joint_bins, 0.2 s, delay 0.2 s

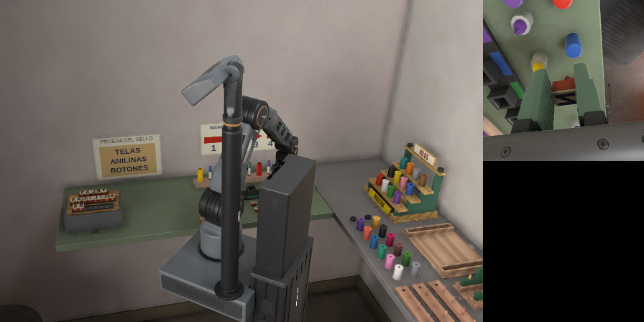R joints 97 22 112 0 46 45, 8 -413 119, 0 0 -100, -62 79 0, 23. Torso joints 526. Base. Camera -564 1139 1095, 39 -79 -47, -89 -45 3

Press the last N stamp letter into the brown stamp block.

102 112 151 128 121 154 0 128 128 128 128
